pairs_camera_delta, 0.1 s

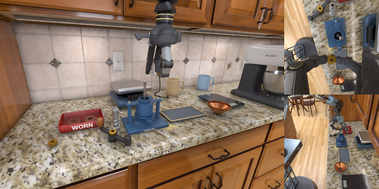R 71 -73 534, -2 95 32, -16 -32 93, 21, tips 0 -23 158, 30 105 172, 0 21 160, -30 99 175. Camera 1234, 2 -95 -31

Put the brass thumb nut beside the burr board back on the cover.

position x=-39 y=-6 z=-3 rotation rx=+0.2 ry=-15.2 rz=-5.0 grip=-14 thumb thumb_x=+0 thumb_y=+5 thumb_z=-2 index index_x=+0 index_y=+4 index_z=-3 middle middle_x=+0 middle_y=-9 middle_z=-4 ring ring_x=+0 ring_y=+0 ring_z=+0
